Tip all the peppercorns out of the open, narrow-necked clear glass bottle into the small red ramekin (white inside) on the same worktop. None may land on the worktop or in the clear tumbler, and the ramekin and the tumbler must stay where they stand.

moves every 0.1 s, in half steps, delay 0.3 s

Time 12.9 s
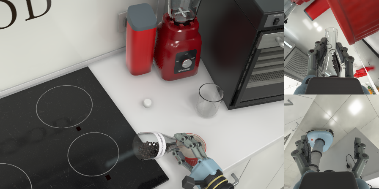C548 R719707396500600500598500478104e702674322 L538703390442498582455585471024e552679270

L502498501496502507500
L502500501496502507500
L500500500497500505500
L501498498497500505500
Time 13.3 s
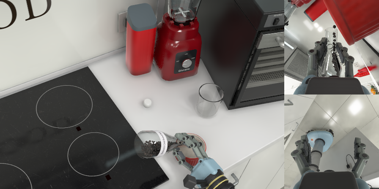C548 R719707396500600500598500478104e702674322 L539703390442497582453582469024e552679270

L503498499497500505500
L502498501497500505500
L502498501496500507500
L502498501496500507500
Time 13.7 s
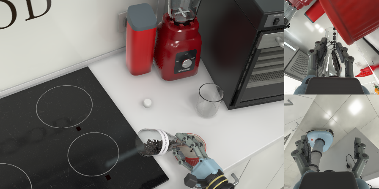C548 R719707396500600500598500478104e702674322 L539703391443497582449580467024e552679270

L502498501497500505500
L502498501497500505500
L503498499497500505500
L503498499497500505500
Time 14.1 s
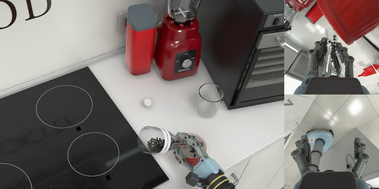C548 R719707396500600500598500478104e702674322 L539703391443497582446577465024e553679270

L502498501496500507500
L502498501496500507500
L502498501497500505500
L502498501499500506500
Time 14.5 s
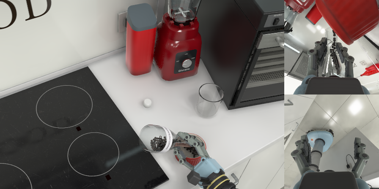C548 R719707396500600500598500478104e702674322 L540703391443497582444574464024e553680270

L502498501499500506500
L502500501497500505500
L502500501497500505500
L503500499497500505500
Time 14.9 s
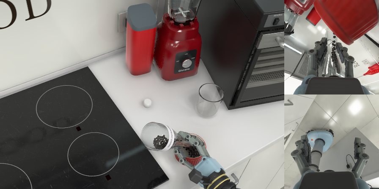C548 R719707396500600500598500478104e702674322 L540703391443497582441571462024e553680271

L501498498497500505500
L500498500496500507500
L502500501496500507500
L502500501497500505500
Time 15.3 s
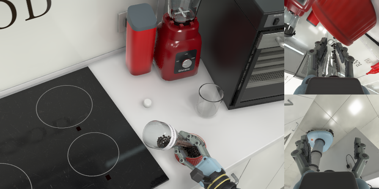C548 R719707396500600500598500478104e702674322 L541703392443496582438568461024e554680271

L502500501497500505500
L502498501497500505500
L503498499497500505500
L503498499
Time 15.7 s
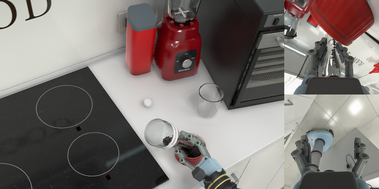C548 R719707396500600500598500478104e702674322 L541703392443496582436565459024e554680271

hold
L500500500499500502500
hold
hold
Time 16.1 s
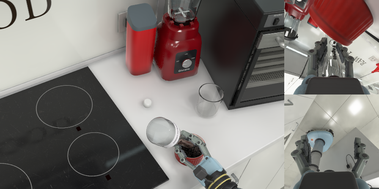C548 R719707396500600500598500478104e702674322 L541703392443496582434562458024e555680271

hold
hold
hold
hold
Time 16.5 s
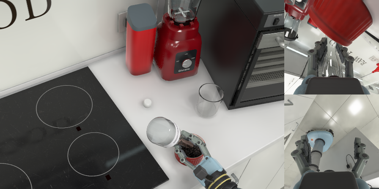C548 R719707396500600500598500478104e702674322 L541704392443496582434562457024e555680271

hold
L497496498506500490500
L491494495512500479500
L490494494518500474500
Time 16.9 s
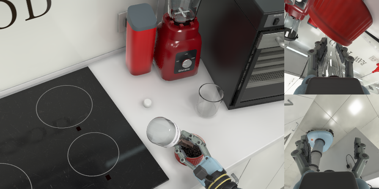C548 R719707396500600500598500478104e702674322 L541704392443496582434562457024e555680271

L489496491519500472500
L491496492520500470500
L490496494520498470500
L491496495519498469500
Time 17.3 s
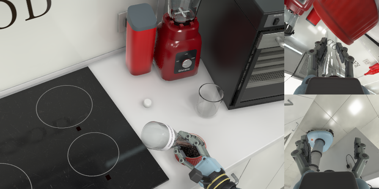C548 R719707396500600500598500478104e702674322 L540703391443497582440571462024e553680271

L491498495519500469500
L494500494520500470500
L494500494520500470500
L496500495519498469500
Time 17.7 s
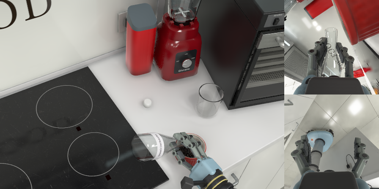C548 R719707396500600500598500478104e702674322 L538702390442498582462589475024e551679270

L497498498519498469500
L498494499520500470500
L499486502520500470500
L494476510520500470500
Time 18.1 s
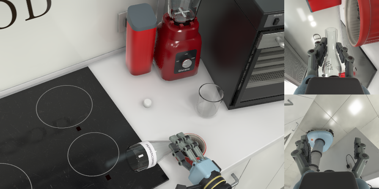C548 R719707396500600500598500478104e702674322 L536703389442500582484598489024e549678269

L485466524520498470500
L472460546520498470500
L461460565520500468500
L453462574519500469500
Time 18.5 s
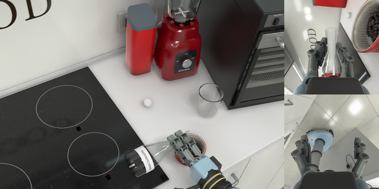C548 R719707396500600500598500478104e702674322 L536700390442501582508600505024e547677269

L452464576520498470500
L452466576520498470500
L449468577519498469500
L448470578519498469500
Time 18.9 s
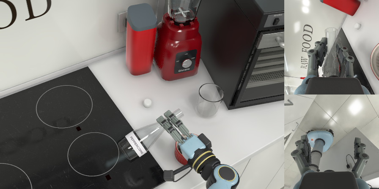C548 R719707396500600500598500478104e702674322 L528692402443502582531593519024e534676281

L448474578520498470500
L449478577520498470500
L450480575520500468500
L451482573520500468500
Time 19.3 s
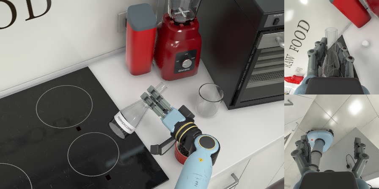C548 R719707396500600500598500478104e702674322 L519687417443503582550581531024e524672297

L451484569519498469500
L455488566519498469500
L456492565520500468500
L459498559521500469500
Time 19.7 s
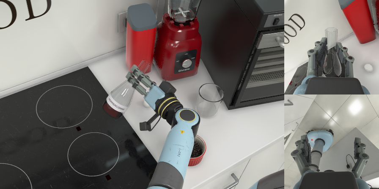C548 R719707396500600500598500478104e702674322 L507682435444504583569559543024e520669311

L462500554520500470500
L469504547517498473500
L475506541516498474500
L478514536514500478500
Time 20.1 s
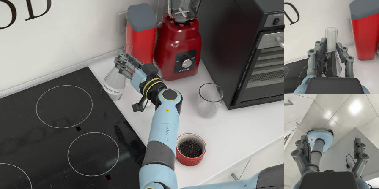C548 R719707396500600500598500478104e702674322 L499680448445505584579537549024e521667323

L478518533511500481500
L481524528507500488500
L488530521502500492500
L494530510
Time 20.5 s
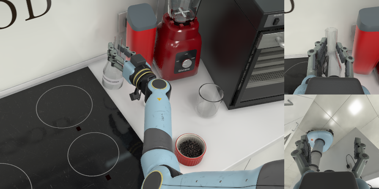C548 R719707396500600500598500478104e702674322 L491682459446505584584512553024e525666332

L498526503
L500516500
hold
hold
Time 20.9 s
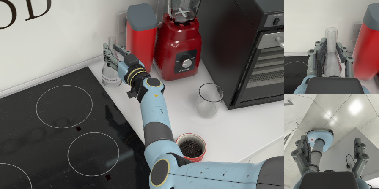C548 R719707396500600500598500478104e702674322 L488687464447505584585504553024e530666339

L500502500501500498540
L500502500501500498540
L503502499501500498540
L501498498500500500539
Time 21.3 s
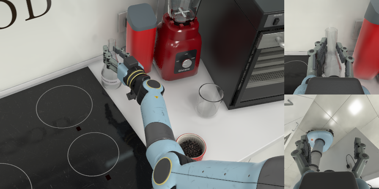C548 R719707396500600500598500478104e702674322 L488689465446505584584504553024e531666340

hold
L500498500
L500500500
hold
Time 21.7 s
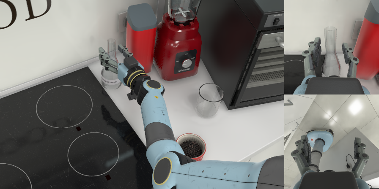C548 R719707396500600500598500478104e702674322 L488689465447506584585503553063e531666340

L502498497
L512496479
L525492459
L535486442
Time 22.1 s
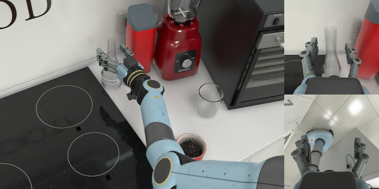C548 R719707396500600500598500478104e702674322 L488689465447506584585503553070e531666340

L542478434
L541474436
L538472441500500500534
L532470451
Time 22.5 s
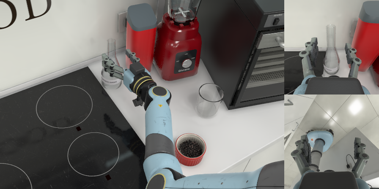C548 R719707396500600500598500478104e702674322 L494687455446506584584503553070e527668331

L526474462
L514482478
L505492491
hold
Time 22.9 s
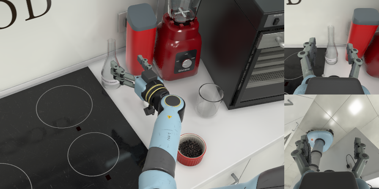C548 R719707396500600500598500478104e702674322 L501682444446506584584503553077e520667318

hold
hold
hold
hold
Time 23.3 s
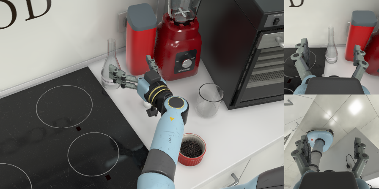C548 R719707396500600500598500478104e702674322 L503680441446506584584503554104e518666315

L500500500
hold
hold
hold
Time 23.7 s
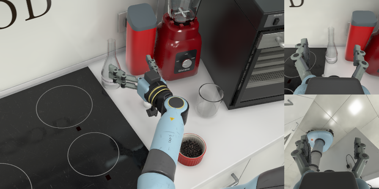C548 R719707396500600500598500478104e702674322 L503680441446506584584503554104e518666315

hold
hold
hold
hold
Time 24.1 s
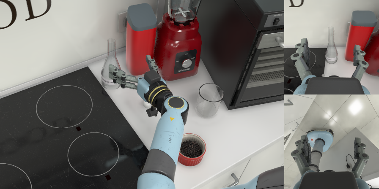C548 R719707396500600500598500478104e702674322 L503680441446506584584503554104e518666315

done
